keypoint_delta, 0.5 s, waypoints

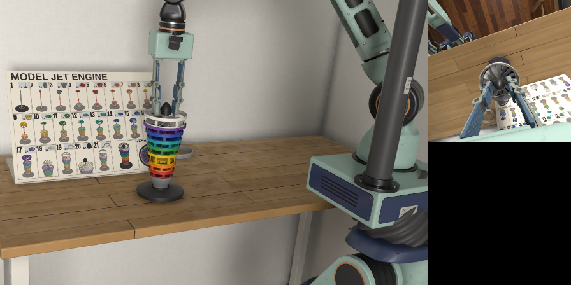R -91 302 1246, 0 100 1, -90 0 -43, 37. Base. Camera 1300, 3 30 95, 100 -10 0

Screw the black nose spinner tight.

R500499499466501483533501516 B500500500
